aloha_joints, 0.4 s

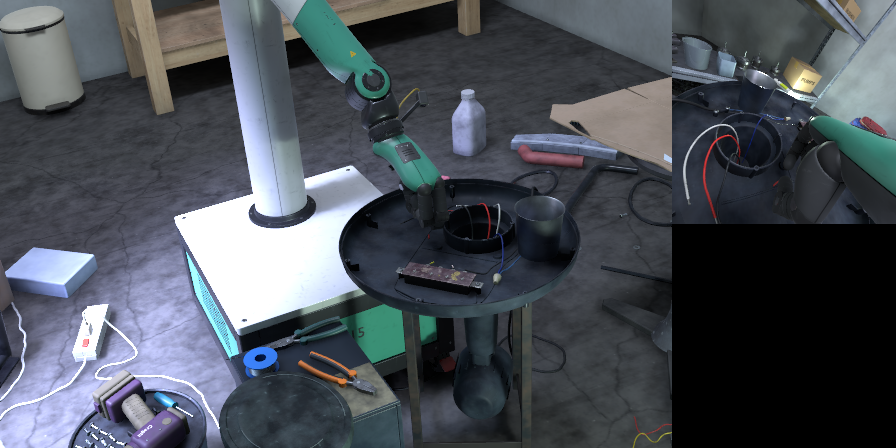R joints -30 -11 54 -66 -17 90, 365 123 474, 3 5 -100, 100 1 3, 3, tips 25 42 133, 27 75 135, 9 54 93. Camera 1606 -486 1303, -81 29 -51, 39 91 -11
[-0.523, -0.199, 0.949, -1.149, -0.303, 1.573, 0.02, 0.025, 0.042, 0.133, 0.027, 0.075, 0.135, 0.009, 0.054, 0.093]

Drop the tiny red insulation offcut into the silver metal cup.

[-0.522, -0.167, 0.871, -1.311, -0.283, 1.744, 0.02, 0.024, 0.042, 0.133, 0.026, 0.075, 0.135, 0.009, 0.054, 0.093]
